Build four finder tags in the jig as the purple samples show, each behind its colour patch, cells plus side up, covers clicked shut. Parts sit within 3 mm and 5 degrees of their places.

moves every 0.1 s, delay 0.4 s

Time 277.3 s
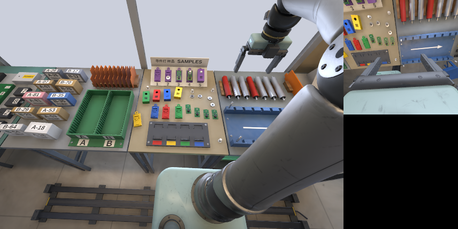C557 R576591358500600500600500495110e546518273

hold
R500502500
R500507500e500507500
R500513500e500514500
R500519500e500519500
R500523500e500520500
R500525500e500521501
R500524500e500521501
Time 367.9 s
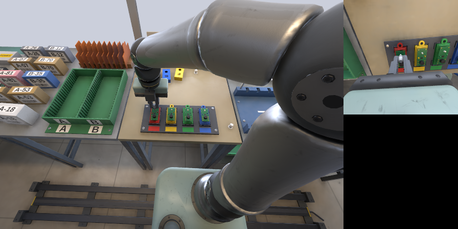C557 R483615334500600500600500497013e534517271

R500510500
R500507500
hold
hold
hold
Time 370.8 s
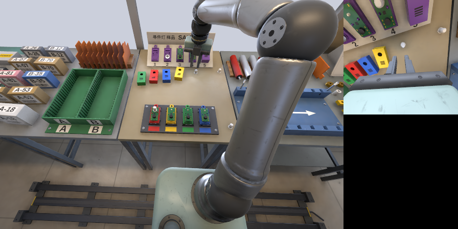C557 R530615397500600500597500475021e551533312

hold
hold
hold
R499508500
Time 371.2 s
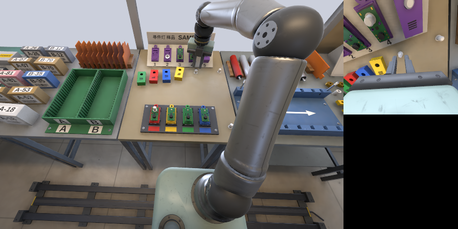C557 R532619399500600500596500471021e552535314

R499516499
R499517499
R500513499
R500508500
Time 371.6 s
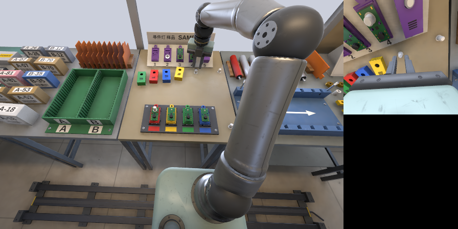C557 R532620399500600500596500471021e551536315

R500504501
R500501500
hold
R501499500500500500489
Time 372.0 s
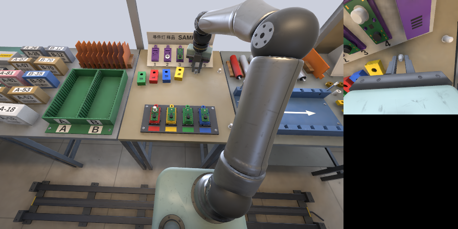C557 R532626399500600500596500471021e552537316

hold
R500500500
hold
hold
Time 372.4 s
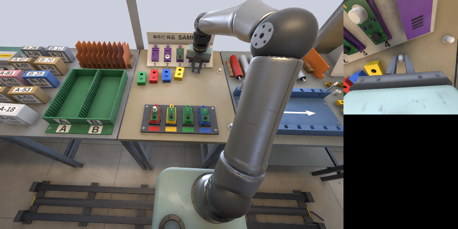C557 R532626399500600500596500471012e552537316

hold
R499489498
R498477493
R496471479e500484477
R492472466
R490476456
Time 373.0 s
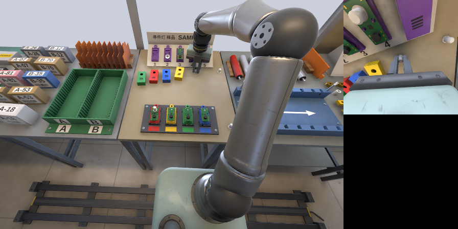C557 R532624399500600500596500471013e551536315

R489484452
R489490450
R488493448
R488496448
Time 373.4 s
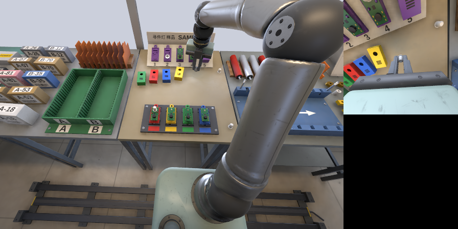C557 R529613385500600500596500471013e550527301

R488499448
R488502449
R489505450
R490507457
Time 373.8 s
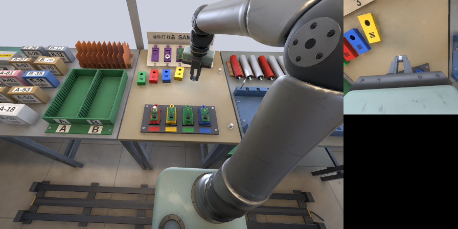C557 R524609363500600501596500471013e542519280

R492508464
R494508476
R497507486
R499506494
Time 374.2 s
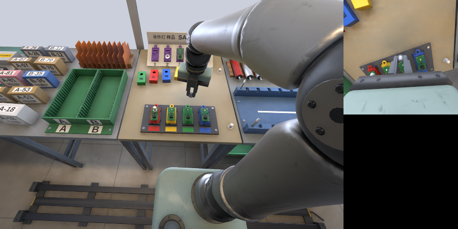C557 R519611341500600501596500471013e534516259

R499503498
hold
hold
hold
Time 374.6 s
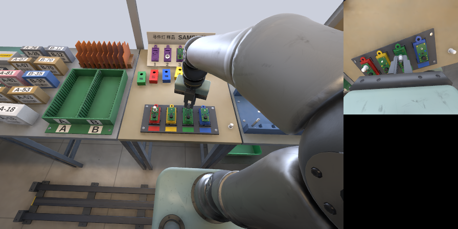C557 R517614334500600500596500471013e531516253

R500504500
R500507500
R500509500
R500510499
R500507500
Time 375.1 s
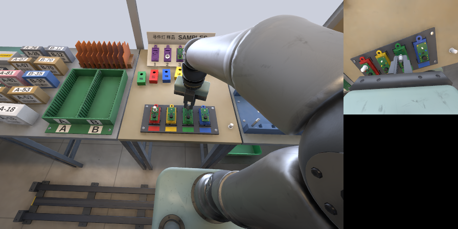C557 R517615334500600500596500471013e531516254

R500503500
hold
hold
R500499500500500500508
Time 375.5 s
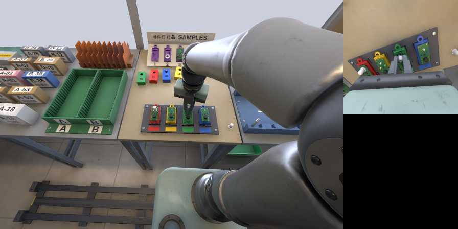C557 R517619333500600500596500471013e532516256

hold
R500499500
R501496500
R503487499
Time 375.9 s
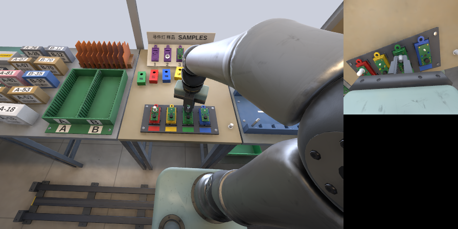C557 R517619333500600500596500471021e532516256

R507479497
R523479492
R541484486
R549490482e488504477
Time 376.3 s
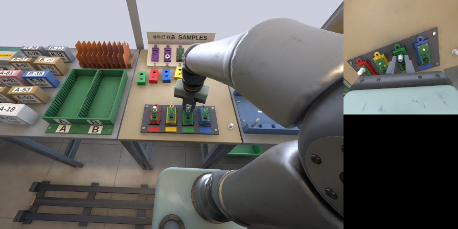C557 R517616333500600500596500471021e531516254

R550497482
R551504481
R550509482
R542514485
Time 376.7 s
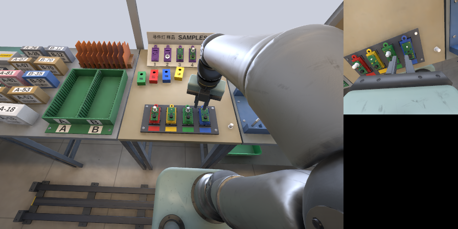C557 R533609328500600500596500471021e527518243

R534518488
R521516492
R511513496
R504509499
